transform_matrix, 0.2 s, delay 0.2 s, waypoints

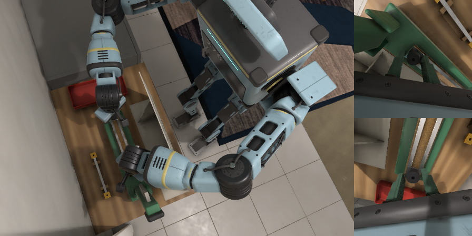R 513 -84 104, -1 0 -100, 95 32 -1, 36. L 557 138 105, 0 2 -100, 31 -95 -2, 36. Base. Camera 637 287 1264, -27 -19 -94, -83 55 12
right matrix: -0.316 0.949 -0.009 0.513 0.949 0.316 0.005 -0.084 0.007 -0.007 -1.000 0.104; gripper: 0.036
left matrix: 0.952 0.305 0.002 0.557 0.305 -0.952 0.020 0.138 0.008 -0.018 -1.000 0.105; gripper: 0.036
base: 0.000 0.000 0.000

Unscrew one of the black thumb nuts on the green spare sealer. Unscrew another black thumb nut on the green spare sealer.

right matrix: -0.019 1.000 -0.006 0.514 1.000 0.019 0.005 -0.084 0.006 -0.006 -1.000 0.105
left matrix: 1.000 0.013 0.000 0.557 0.013 -1.000 0.020 0.137 0.000 -0.020 -1.000 0.104
